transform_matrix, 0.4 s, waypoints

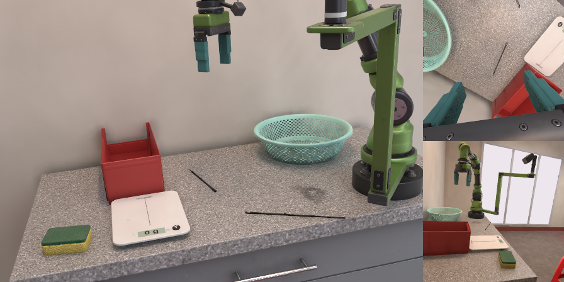R 400 148 330, 0 0 -100, 0 100 0, 94. Camera -221 1122 540, 52 -78 -34, -84 -53 -7
matrix: -1.000 0.000 0.000 0.400 0.000 1.000 0.000 0.148 0.000 0.000 -1.000 0.330; gripper: 0.094

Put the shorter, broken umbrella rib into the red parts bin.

matrix: -0.994 -0.113 -0.001 0.402 -0.113 0.993 -0.012 0.150 0.003 -0.012 -1.000 0.318; gripper: 0.054
